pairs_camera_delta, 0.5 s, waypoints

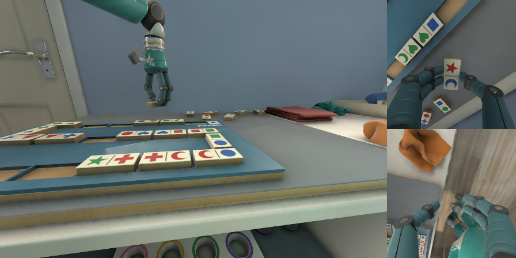R 411 -121 82, 0 96 29, 39 26 -88, 44, tips 0 -31 146, 12 30 146, -12 30 147. L -121 -96 437, -2 95 30, -79 -20 59, 25, tips 0 21 145, 12 -20 146, -12 -21 147. Base. Head 6 17. Camera 126, 0 -96 -30

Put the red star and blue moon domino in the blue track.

R: position x=+1 y=+0 z=+0 grip=+1 thumb thumb_x=+0 thumb_y=+0 thumb_z=+0 index index_x=+0 index_y=+1 index_z=+0 middle middle_x=+0 middle_y=+0 middle_z=+0 | L: position x=+1 y=+0 z=+0 grip=-14 thumb thumb_x=+0 thumb_y=-10 thumb_z=-3 index index_x=+0 index_y=+9 index_z=-3 middle middle_x=+0 middle_y=+8 middle_z=-3 | base forward=+2 left=-24 turn_left=+13.8 | head pan=-0.1 tilt=+0.0
